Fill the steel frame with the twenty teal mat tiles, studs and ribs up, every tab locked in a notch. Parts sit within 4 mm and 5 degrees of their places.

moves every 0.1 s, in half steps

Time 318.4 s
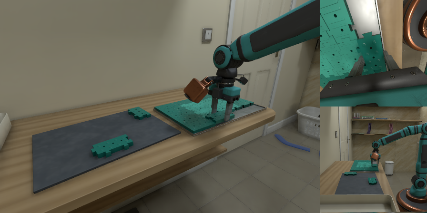C521 R561574408497600501552502414055

hold
hold
hold
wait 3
R499486497
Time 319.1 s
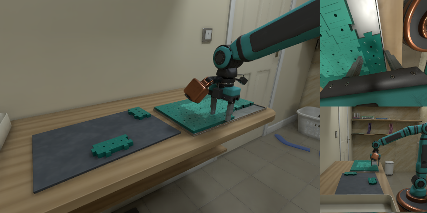C521 R561574408497600501553502415065

R496474495
R481460489
R460456481
R429464466
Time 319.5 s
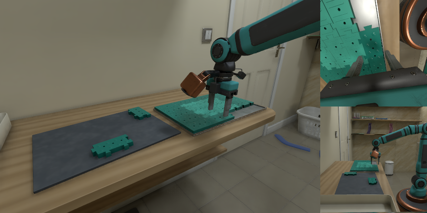C521 R556567406497600501553502415065

R401476452500498500500
R377490440498496499500
R365496434
R360498434
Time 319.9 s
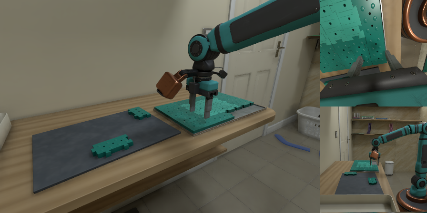C521 R534565396499600501554501416065

R360498433500498500500
R360498433499496502500
R361500432499496502500
R360498433499496502500
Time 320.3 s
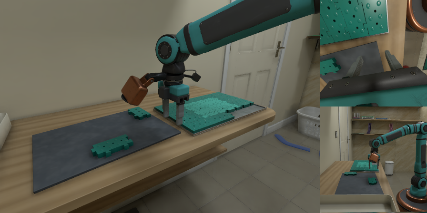C521 R508565384499600501555501417065

R361498432
R361498431497496501500
R360500432
R365500435498496499500
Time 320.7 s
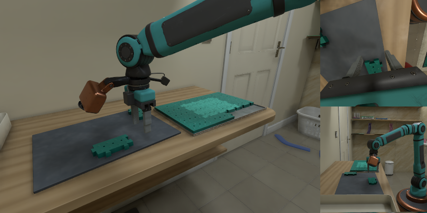C521 R482565371500600500557500418065

R376502441
R404504452
R433506467
R464506482
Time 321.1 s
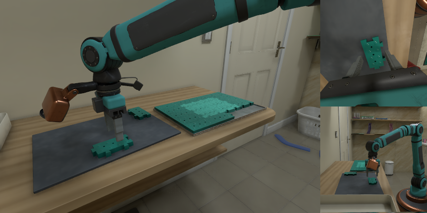C521 R465566363501600500558500418065

R486506492
R498504499499498502500
hold
hold
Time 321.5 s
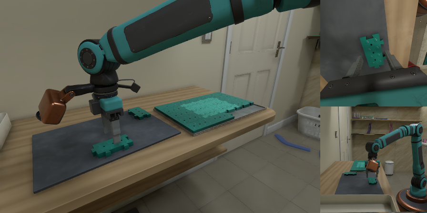C521 R464568363500600500558500419065

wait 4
R503496500
hold
hold
R503504500
R502512501
R502520501500502500500
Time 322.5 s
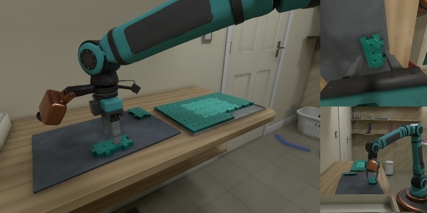C521 R464569363500600500558500419065

R502524501
R503524500
R504522498
R503516500
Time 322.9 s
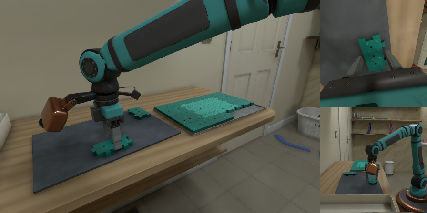C521 R464573363500600500558500418065

R501510498
hold
R503500500
hold
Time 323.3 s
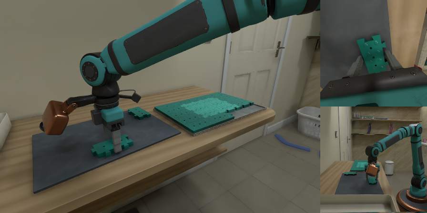C521 R464575363500600500558500418065

R503498500500500500482
hold
hold
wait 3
R503486500
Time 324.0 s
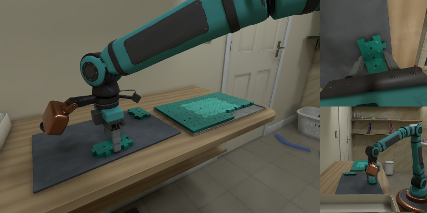C521 R464575363500600500558500418055

R506472502502504501500
R520458509502514501500
R542454520500530500500
R575464535500554500500
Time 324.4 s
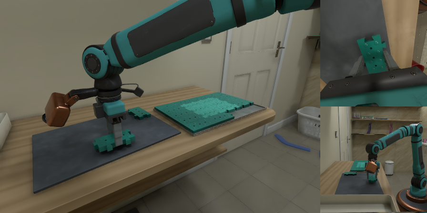C521 R467570365500600500551500414055

R603478549500576500500
R624488560502592501500
R633494565500600500500
R638496565500604500500
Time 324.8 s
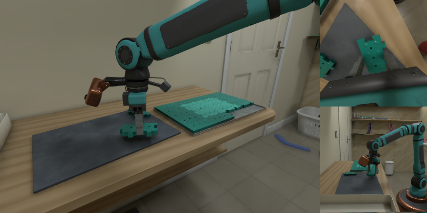C521 R484567373500600500507500400055

R641498566502604498500
R643496567502604498500
R642498567501604497500
R640498568502606499500
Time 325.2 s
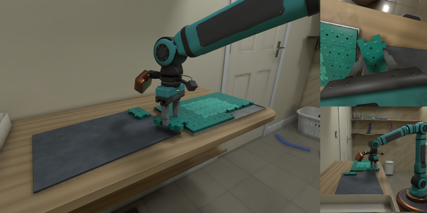C521 R510567385499600499443499418055

R639498569503606497500
R640498568503606497500
R641498568502604497500
R641498568501604498500
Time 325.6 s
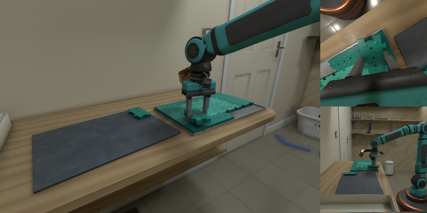C521 R538567400499600500402499480055

R641498568500604498500
R640498567500604498500
R638496567501604496500
R633498566501600496500
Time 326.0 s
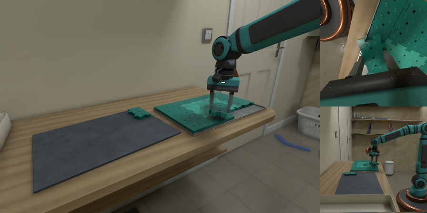C521 R563567412498600499411499545055

R624502561500594496500
R598506547500574497500
R570510535500552497500
R539510519501528498500
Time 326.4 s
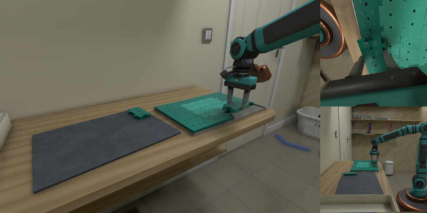C521 R581568421499600500441500581055

R516508509501512498500
R504504500
hold
hold
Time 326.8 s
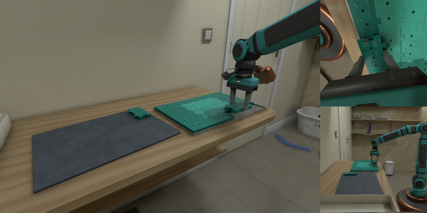C521 R585570422500600500448500585055

hold
hold
hold
hold
R498498496
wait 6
R501500498
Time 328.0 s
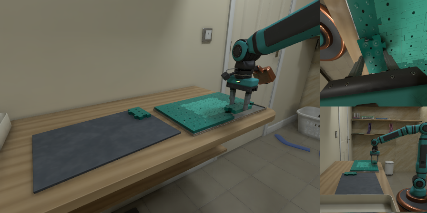C521 R584570422500600500448500585055

R501504498500502500500
R501508498
R500510500
R500510500
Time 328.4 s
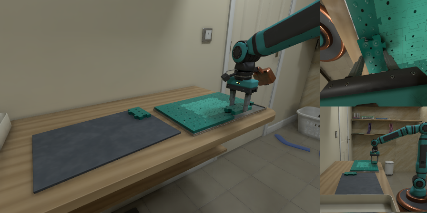C521 R584571422500600500449500586055

R501510498
R501510498
R501508498
hold
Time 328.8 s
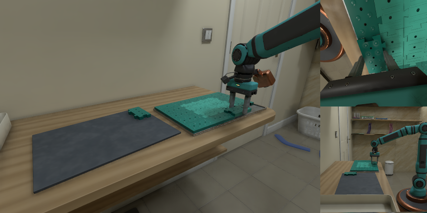C521 R584574422500600500449500586055

hold
hold
R501498498500500500510
hold
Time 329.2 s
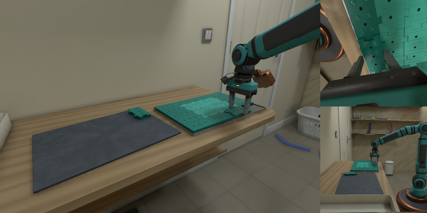C521 R584574422500600500449500586060

hold
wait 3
R498486499
R494474499
R478460498500492500500
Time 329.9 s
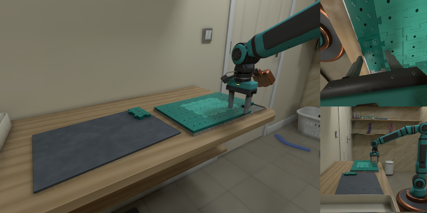C521 R584572422500600500449500586065

R456456499500480500500
R420464500500464500500
R388476502500450500500
R360490502500440500500
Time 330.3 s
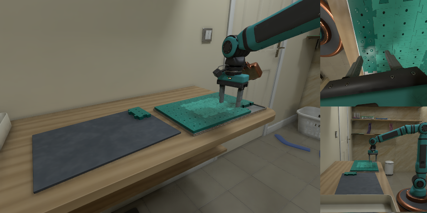C521 R574566423500600500436500577065

R350496502501434501500
R344498501500432503500
R345498502500430503500
R342498503499430503500
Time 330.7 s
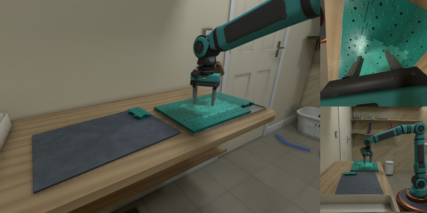C521 R544565424501600500408501540065

R342498503501430502500
R342498504501432502500
R344498502500432502500
R344498503500432502500
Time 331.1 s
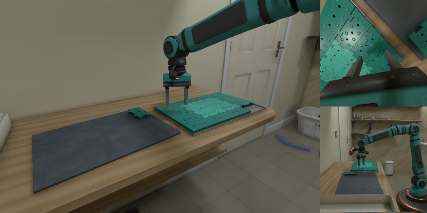C521 R518565424501600500400501502065

R346498503500432502500
R352500504500434502500
R363502503499438502500
R390504501499452502500
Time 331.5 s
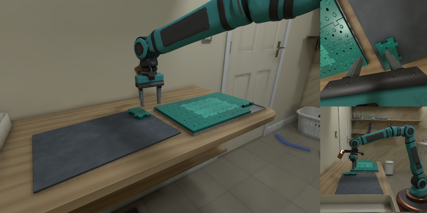C521 R490565425501600500408501460065

R423506502498466504500
R460506501498482503500
R484504502501492503500
R497502500
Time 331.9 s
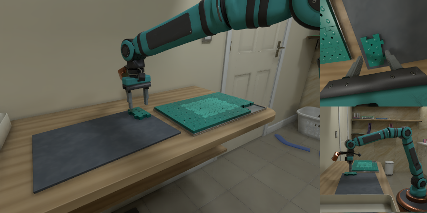C521 R477567425501600500418500442065

hold
hold
hold
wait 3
R504496501
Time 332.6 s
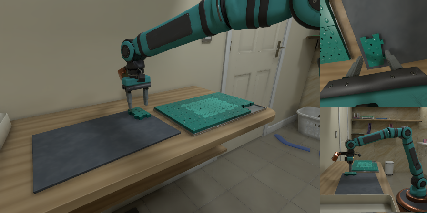C521 R477567426500600500419500442065

hold
hold
hold
R503504500
